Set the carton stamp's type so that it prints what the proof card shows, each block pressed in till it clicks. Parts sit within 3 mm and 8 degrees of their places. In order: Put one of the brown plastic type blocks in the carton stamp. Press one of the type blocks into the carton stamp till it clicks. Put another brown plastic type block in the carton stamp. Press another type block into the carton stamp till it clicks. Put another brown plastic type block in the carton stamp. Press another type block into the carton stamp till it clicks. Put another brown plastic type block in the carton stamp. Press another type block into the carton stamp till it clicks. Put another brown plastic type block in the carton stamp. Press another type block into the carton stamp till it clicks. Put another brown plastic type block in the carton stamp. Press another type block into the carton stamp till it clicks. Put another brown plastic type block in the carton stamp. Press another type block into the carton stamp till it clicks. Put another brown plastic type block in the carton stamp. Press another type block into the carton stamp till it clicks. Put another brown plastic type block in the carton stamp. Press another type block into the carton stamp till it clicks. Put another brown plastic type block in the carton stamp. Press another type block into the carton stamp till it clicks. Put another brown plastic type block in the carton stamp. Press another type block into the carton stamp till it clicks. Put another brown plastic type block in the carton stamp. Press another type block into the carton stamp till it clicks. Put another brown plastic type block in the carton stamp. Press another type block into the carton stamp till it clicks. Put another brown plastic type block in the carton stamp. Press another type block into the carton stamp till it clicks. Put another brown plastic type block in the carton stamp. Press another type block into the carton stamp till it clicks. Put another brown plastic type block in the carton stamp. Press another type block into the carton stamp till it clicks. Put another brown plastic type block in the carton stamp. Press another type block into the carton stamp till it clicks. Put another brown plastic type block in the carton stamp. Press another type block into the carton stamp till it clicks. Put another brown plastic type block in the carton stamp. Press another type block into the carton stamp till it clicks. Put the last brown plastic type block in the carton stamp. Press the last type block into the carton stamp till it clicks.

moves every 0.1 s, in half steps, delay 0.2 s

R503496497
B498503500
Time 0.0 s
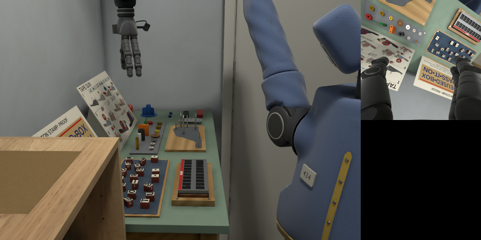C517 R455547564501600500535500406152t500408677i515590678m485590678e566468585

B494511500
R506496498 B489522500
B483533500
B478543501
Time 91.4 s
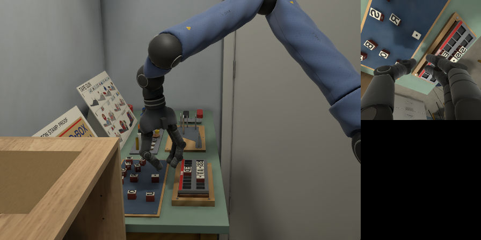C517 R485608489512599507582486555021t500478677i515521678m485520678e569487537

R401502466495450507500e432536466
R405510468495450507500e435536466
R427522476495450507500e443544485
R450530482497452505500e457542502
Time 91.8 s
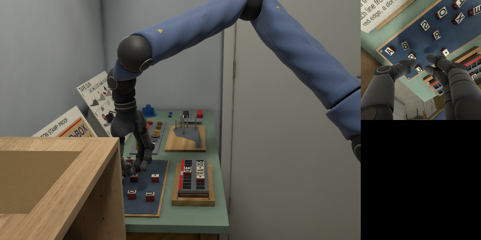C517 R463609482506600507557490582021t500478677i515521678m485521678e554492527

R477528491495460504500
R492518496495472504500
R500510500497482503500
R503504500
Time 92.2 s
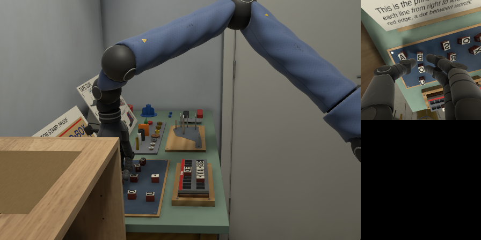C517 R456616480503600506530494595021t500478677i515521678m485521678e549497527

hold
R502498499501498502500
hold
hold
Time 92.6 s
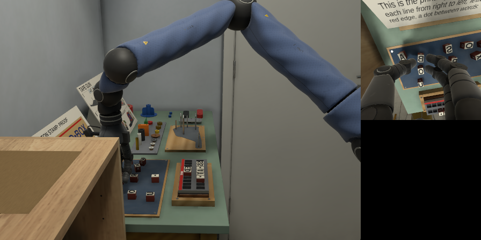C517 R456617480502600506526494596021t500478677i515521678m485521678e549497527

hold
R502512499
R500526497498498501500
R502530499e480530514
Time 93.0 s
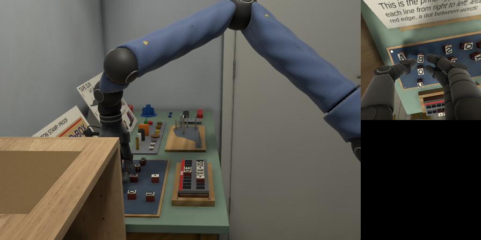C517 R456618480501600506526494596021t500478677i515521678m485521678e549498527

R503520500500500500500e482532516
R503510500e483530514
R502504499e488526513
Re490518506
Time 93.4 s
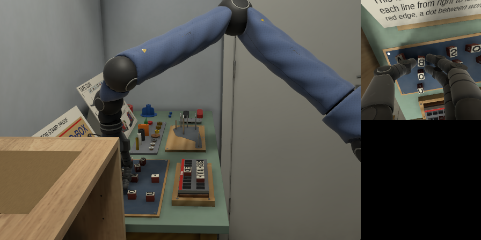C517 R456623480501600506525494597021t500478677i515521678m485521678e546503531

hold
hold
Rt500505500i500496500m500495500
Rt500506500
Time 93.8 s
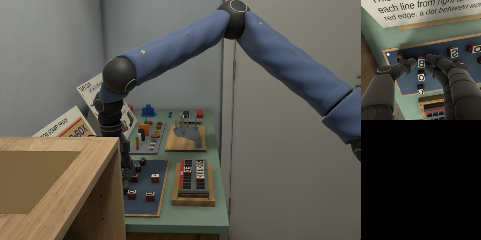C517 R455623480501600506525494597021t500478677i515521678m485521678e546504532

Rt500506500i500495500m500494500
Rt500501499i500499500m500499499
Rt500504498i500498499m500497498
Rt500507497i500496498m500495498
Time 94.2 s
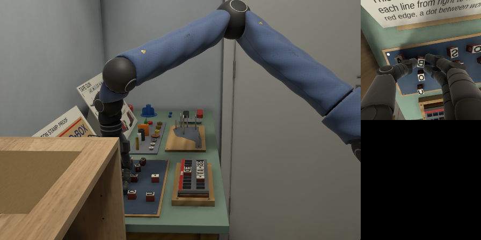C517 R455623480501600506525494597014t500481677i515519678m485517679e546504531

Rt500509497i500494498m500493498
hold
hold
R503484497
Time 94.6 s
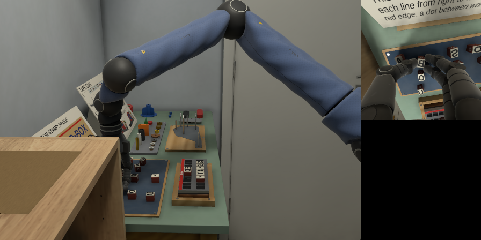C517 R455623480501600506525494597013t500482677i515518678m485517678e546504532

R504468499
R507448499502498499500
R517436501503494497500
R545438504505492496500
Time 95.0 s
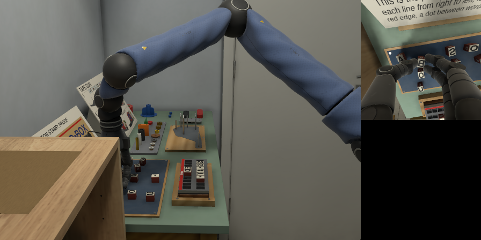C517 R456618480502600506525494597013t500482677i515518678m485517678e548501531

R576448509505492496500e539474522
R593468513506492495500e542484537
R598486514506490495500
R601496511506490495500e546476524
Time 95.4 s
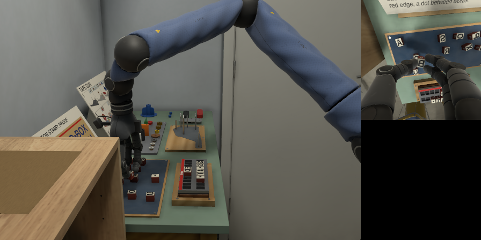C517 R469607482503600509519491598013t500482677i515518678m485517678e557495535

R603498513508490494500e554466514
R604496511508490494500e551474517
R603498513505490493500e545488528
R588502511505490493500e532494525
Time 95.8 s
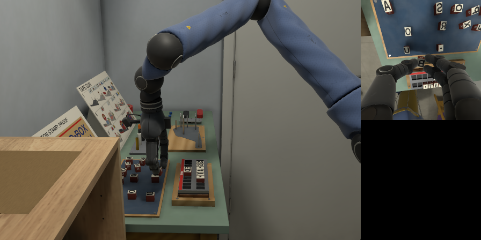C517 R491607484505599514511485598013t500482677i515518678m485517678e569489540

R569504507506492495500e520496514
R545508504506494495500
R527506501505494496500
R514506501
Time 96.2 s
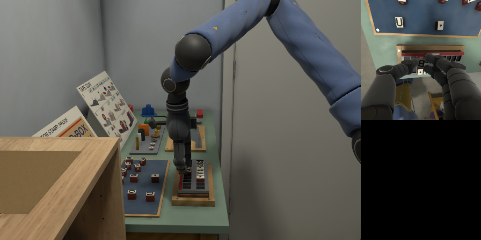C517 R505608486506598518504481598013t500482677i515518678m485517678e575487544

hold
R503500500500500497500
hold
R503498497
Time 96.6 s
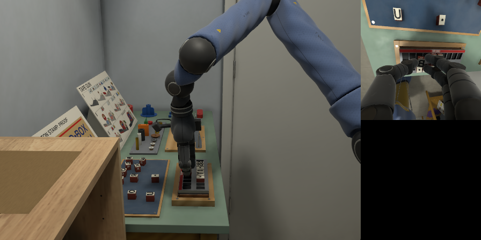C517 R507609487508598519502480598013t500482677i515518678m485517678e575487543

hold
hold
hold
R502502499503492503500
R502508499504484502500
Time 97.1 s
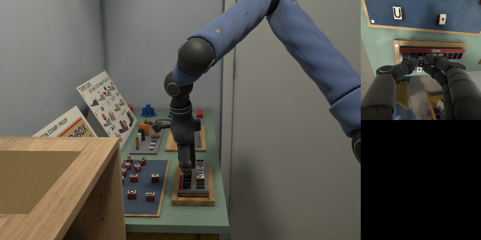C517 R507609487508598519502480598013t500482677i515518678m485517678e575487543

R503514500504488502500
R504518499
R503516500
R502510499
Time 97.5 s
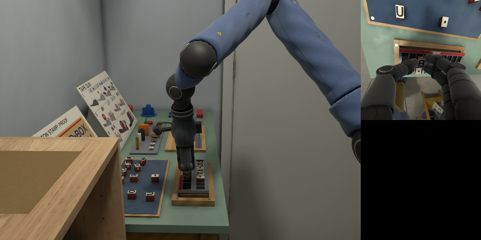C517 R507612487506597522495478597013t500482677i515518678m485517678e573487542

R499504496
R499500493
R499500496
R502500499
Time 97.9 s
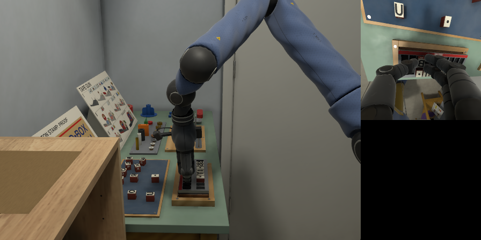C517 R507615487506597522495478597013t500482677i515518678m485517678e572488542

hold
hold
hold
Rt500503499i500497499m500496499
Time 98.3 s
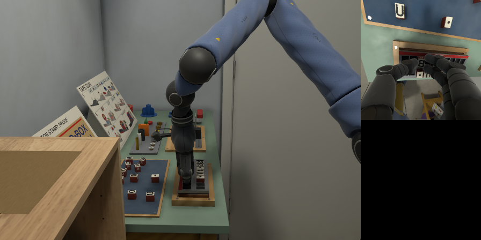C517 R506615486506597522495478597013t500483677i515518678m485517678e572488542

Rt500500499i500499500m500499500
Rt500499500i500502500m500502500
Rt500498500i500503500m500503500
Rt500497500i500503500m500503500
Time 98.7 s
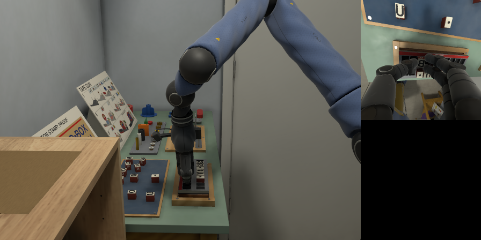C517 R506615486506597522495478597015t500481677i515519678m485518679e572488542

hold
Rt500498500i500499500
Ri500499500
R503492500
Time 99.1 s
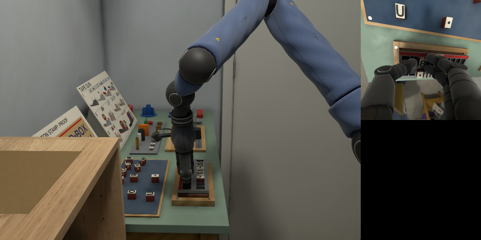C517 R506615486506597522495478597020t500478677i515522678m485521679e572488542

R504480502498502504500
R505472509497506505500
R508474522495508507500
R506486529496508508500
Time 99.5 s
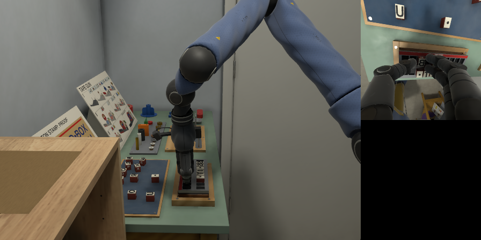C517 R506614487505598522496479598021t500478677i515521678m485521679e573488543

R506498526498506507500e524510532
R504506517498504504500e516500510
R504510505e508492494
R503510497e497494490
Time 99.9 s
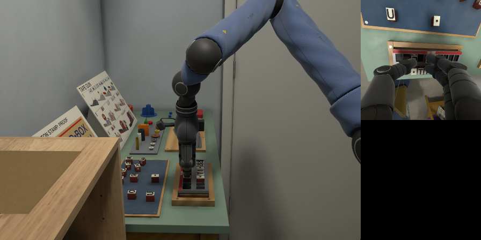C517 R507611492501598518503482598021t500478677i515521678m485521679e581489550

R502512496
R503514500t500497501
Rt500495502
Rt500494503
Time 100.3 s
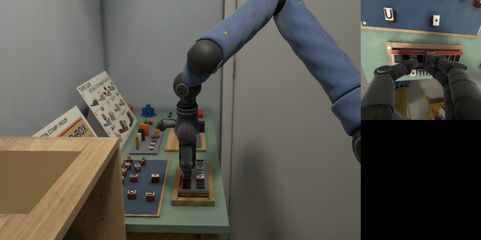C517 R507612492500598518503482598017t500481675i515521678m485521679e581488549

Rt500493503
hold
R503502500t500489504i500503500m500503500
R501486502502500499500t500488504
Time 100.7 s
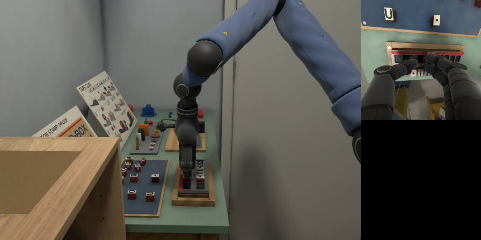C517 R507612492500599517503483598018t500481675i515521678m485521679e582488549

R487476506500500500500t500488504
R460472515498500501500t500493501
R434476527496500501500t500503499
R416488534t500506498m500500499
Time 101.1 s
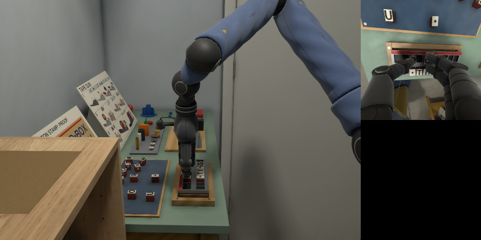C517 R505610493500599517503483599032t500469679i515523678m485524679e582487549

R407496539496500501500
R403496540496500501500
R405496539496500501500
R406496538497500503500
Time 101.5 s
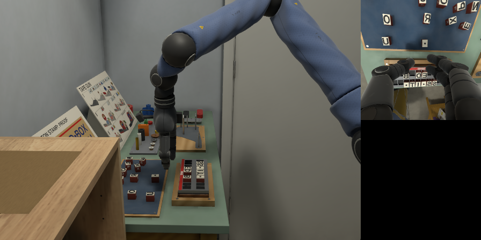C517 R486608501501599513503487599027t500474677i515524678m485524678e575489546

R405500539497500503500
R405506539497500503500
R418516533495500504500
R440528525495500504500
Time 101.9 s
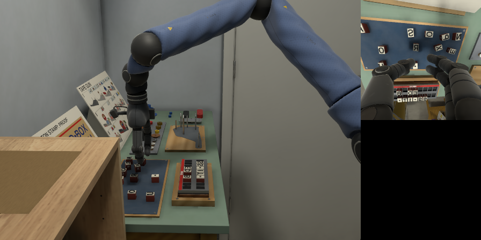C517 R466608509502600509503491600027t500474677i515524678m485524678e564492539

R465530517
R485526507497500503500
R497516500e489524518
R502506499
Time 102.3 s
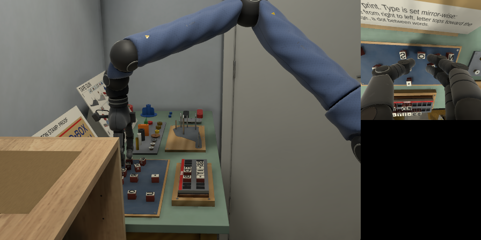C517 R454614515501600507503493600027t500475677i515524678m485524678e558497538

R502502499
hold
hold
hold
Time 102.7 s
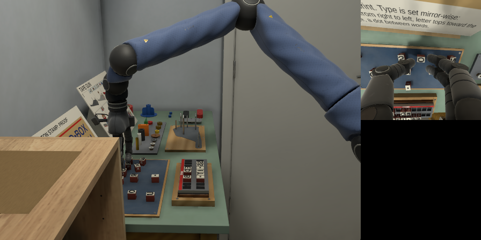C517 R453617515500600506504494600027t500475677i515524678m485524678e558498540

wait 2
R506510498
R507524496
R506528498
R504520499
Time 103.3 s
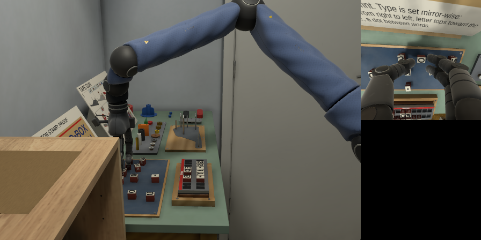C517 R454620514500600506503494600027t500475677i515524678m485524678e557499541

R503510500
R503504500
hold
hold
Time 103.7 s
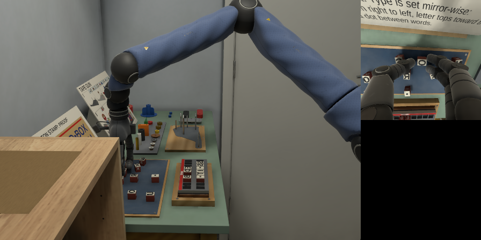C517 R454623514500600506503494600027t500475677i515524678m485524678e556501542

Rt500505500i500495500m500497501
Rt500506500m500496501
Rt500506500i500495500m500495500
Rt500502499i500499499m500499499
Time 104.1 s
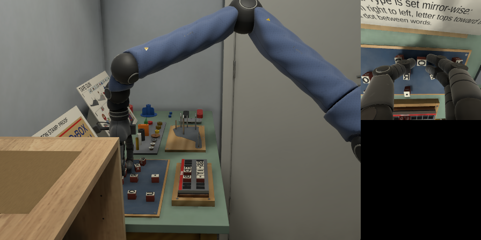C517 R454623514500600506503494600021t500478677i515521678m485522679e557501542

Rt500504498i500497498m500498498
Rt500507497i500494498m500496498
Rm500495498
Rm500495499
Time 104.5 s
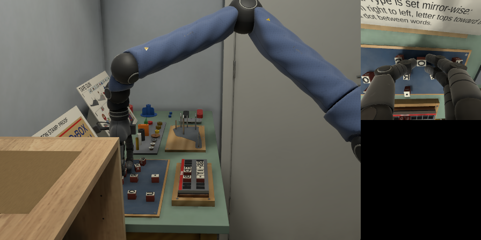C517 R454623514500600506503494600018t500480676i515520678m485520677e557501542

Ri500494498
Rt500507498
hold
R502494499
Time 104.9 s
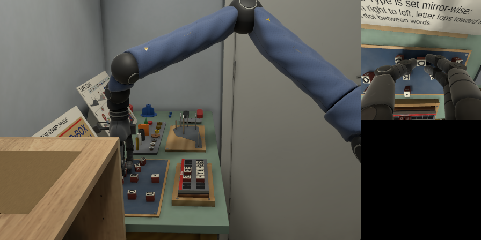C517 R454623514500600506503494600017t500480676i515520678m485520678e557501542

R502484499
R503470497500502500500
R507450496501514502500
R519436492501528502500
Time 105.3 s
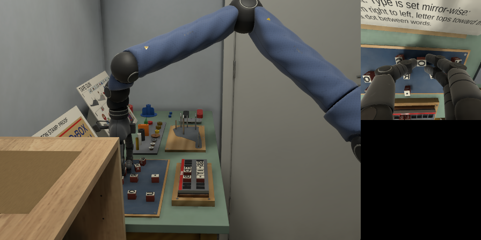C517 R454622514500600506504494600017t500480677i515520678m485520678e557500542

R547434475504542502500t500507497i500493498
R576448459504552502500e534490521
R593468449506558500500e533500530
R602488447506558500500e529498525
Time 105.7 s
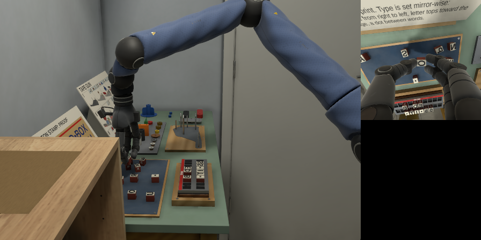C517 R463608510500600508532493594017t500480676i515520678m485520678e565495543

R604496446504560499500e531476502
R605498445506560498500e527476498
R607498443505560496500e519490507
R604500446505558496500e515498511
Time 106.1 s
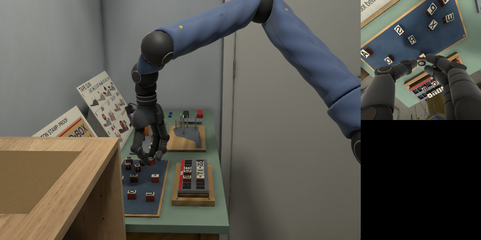C517 R484607499503599511569490571017t500480676i515520678m485520678e573491546

R602498447505558496500e525480495
R601500446503558495500e522480492
R586500453503558495500e511496504
R565502466503558495500e498512513
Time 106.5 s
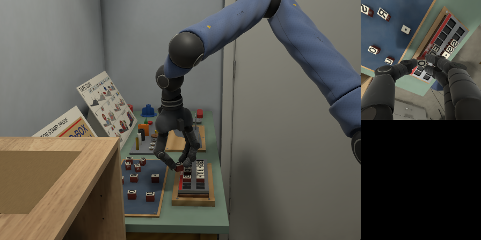C517 R506607487509599513593487536017t500480676i515520678m485520678e578487546

R541508481500548494500e490516513
R524508488500534494500e489516512
R513508491500520497500e489514509
R508504494500512497500
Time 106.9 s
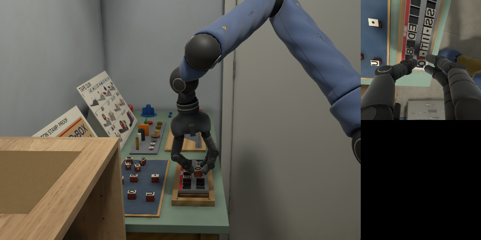C517 R515608483515598510599485502017t500480676i515520678m485520678e578489548

R504500499
hold
hold
hold
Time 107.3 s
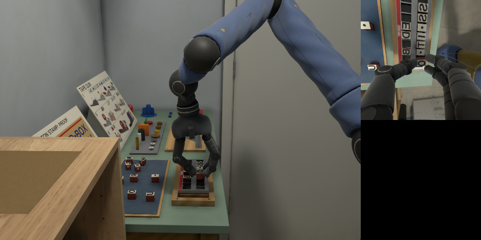C517 R516610482517598510599483497017t500480676i515520678m485520678e577490549

hold
R502502499502506499500
R499510498505512496500
R499516498505510496500
R502518499
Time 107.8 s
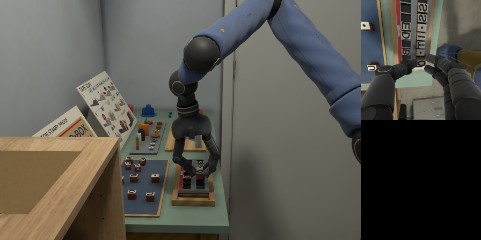C517 R516610482518598510598483495017t500480676i515520678m485520678e577490548

R504514499
R504510499
R500504497
R498500494
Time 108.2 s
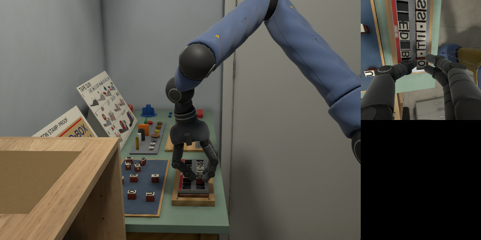C517 R516614482520597511598481490017t500480676i515520678m485520678e573491547

R499500496
hold
Rt500506498i500492497
R502500499
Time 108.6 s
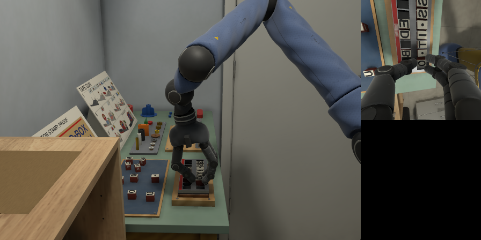C517 R515615482520597511598481490017t500481676i515520678m485520678e573491546

hold
hold
R502496499
hold
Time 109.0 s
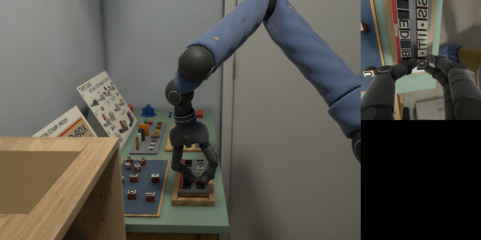C517 R515615482520597511598481490017t500481676i515520678m485520678e573491546

hold
hold
hold
hold
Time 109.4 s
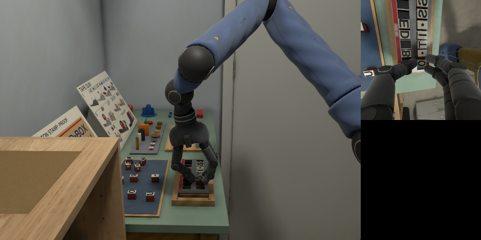C517 R515615482520597511598481490017t500480676i515520678m485520678e573491546

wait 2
Rt500504498i500494498m500497499
Rt500501500i500498500m500499500
Rt500499500i500501500m500501500
Rt500498500i500502500m500503500
Rt500498500i500503500m500503500
Rt500498500
Rt500498500i500501500
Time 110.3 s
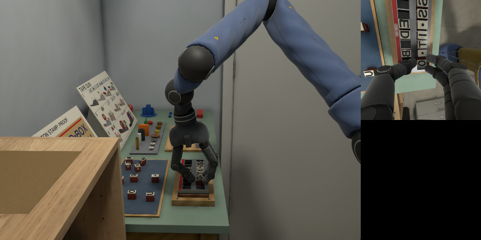C517 R515615482520597511598481490022t500478676i515522678m485522678e573491546

Rt500498500
R504494499
R504484499496498501500t500499500
R508476501491496502500t500499500
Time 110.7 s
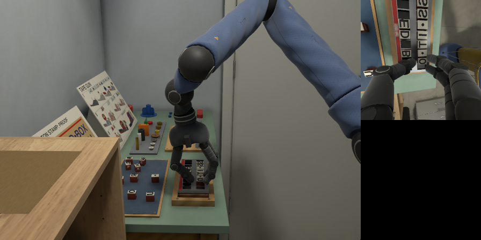C517 R515615482520597511598481490025t500476676i515523678m485523678e573491547

R522476505486496502500
R535482504484494500500e547516552
R535492504487496500500e544506536
R528500499493498501500e529502522
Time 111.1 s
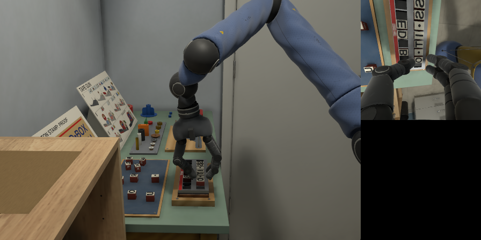C517 R519611482519598502598482495026t500475676i515523678m485523678e581494555

R514510498e509508513
R503512500e495510507
R499512498e491510505
R500512500e490510503
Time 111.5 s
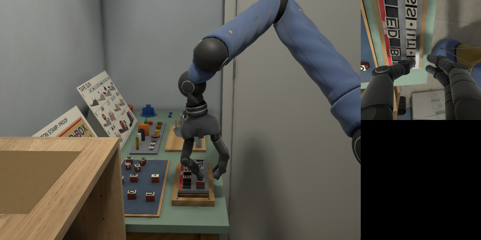C517 R522612482518598499598482497024t500477675i515523678m485523678e584494558

Rt500495502e491508502
R503508500t500494503
Rt500493503
Rt500493504
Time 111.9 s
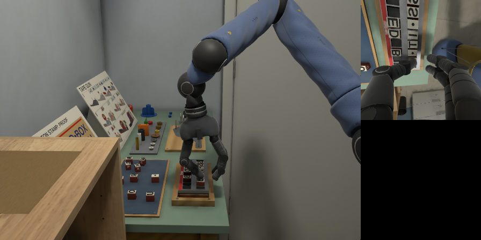C517 R522612482517598499598483497022t500479674i515523678m485523678e584494558

R504506499t500492504
R503492500499498498500t500491504
R496480498500496500500t500490504
R468474490501496502500
